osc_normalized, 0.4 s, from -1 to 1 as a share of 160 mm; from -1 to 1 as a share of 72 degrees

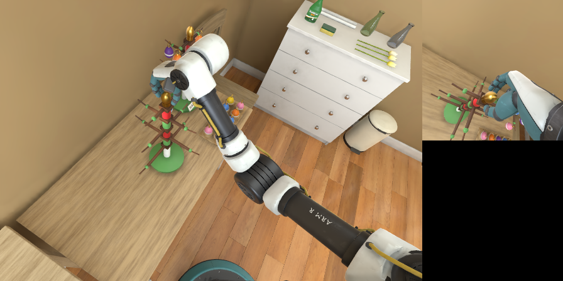R 602 -399 403, -1 -1 -100, 99 -11 -1, 37, tips 15 21 124, 23 72 125, 6 73 126, -10 40 64, -22 39 58. Base. Camera 341 -32 904, 13 -52 -84, -86 -48 16

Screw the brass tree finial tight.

[0.008, 0.004, 0.003, 0.006, -0.004, 0.570, 0.24, 0.000, 0.000, 0.000, 0.000, 0.000, 0.000, 0.000, 0.000, 0.000, 0.000, 0.000, 0.006, 0.000, 0.000, 0.000, 0.000, 0.000, 0.000]
